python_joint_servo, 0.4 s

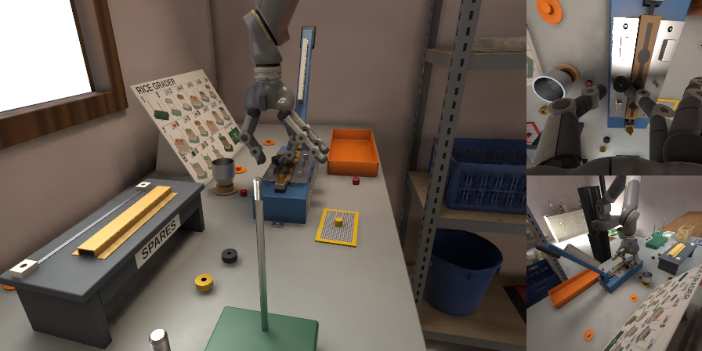R joints 2 53 -46 94 28 64 105, 549 -327 98, 0 0 -100, -99 13 1, 30, tips 0 -26 176, 30 123 159, 0 27 179, -30 122 159. Torso joints 786. Base. Camera 482 397 356, 11 -91 -39, -99 -11 -4
arm.servo_j([0.030, 0.928, -0.811, 1.633, 0.494, 1.113, 1.840])
arm.gripper.move(0.030)
arm.move_thumb(0.000, -0.026, 0.176)
arm.move_index(0.030, 0.123, 0.159)
arm.move_middle(0.000, 0.027, 0.179)
arm.move_ring(-0.030, 0.122, 0.159)
torso.move(0.786)
base.move(0.000, 0.000, 0.000)

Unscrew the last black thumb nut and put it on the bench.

arm.servo_j([0.100, 0.943, -0.806, 1.591, 0.488, 1.124, 1.792])
arm.gripper.move(0.024)
arm.move_index(0.030, 0.125, 0.157)
arm.move_middle(0.000, 0.021, 0.177)
arm.move_ring(-0.030, 0.125, 0.156)
base.move(0.000, 0.000, -0.001)
